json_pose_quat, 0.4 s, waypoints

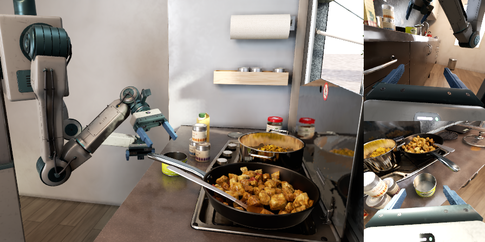R 370 -396 1015, 14 -81 -57, -99 -17 0, 98. L 444 -65 826, -43 -90 0, -90 43 1, 104. Camera -112 -1245 1336, 53 81 -26, 83 -55 0
{"right": {"position": [0.370, -0.396, 1.015], "rotation": [0.299, 0.679, -0.570, 0.354], "gripper": 0.098}, "left": {"position": [0.444, -0.065, 0.826], "rotation": [0.600, 0.378, -0.598, 0.374], "gripper": 0.104}}

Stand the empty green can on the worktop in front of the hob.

{"done": true}
